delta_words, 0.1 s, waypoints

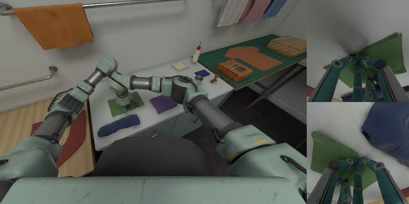R -168 538 377, -6 99 11, -88 0 -48, 3, tips 0 -12 147, 7 6 147, -5 3 148. L -218 537 470, 7 99 -11, 88 -1 48, 3, tips 0 12 148, 7 -5 146, -6 -4 148. Base. Head 0 52. Camera 974, 0 79 62, 100 0 0

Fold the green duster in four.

R right 1 down 5 cw 1 close 3t500515493i485490490m517490487 L down 5 tipaway 0 open 2t500481490i480512487m520512484 B500499500 E499500
